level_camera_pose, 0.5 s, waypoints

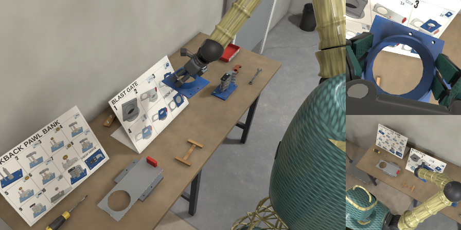R 48 842 1009, -43 84 34, 63 0 78, 99. Base. Camera 2028, 0 74 68, 100 0 0
R512711502457584534563500578099 B500500500

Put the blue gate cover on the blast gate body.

R498712456456584531559501581080
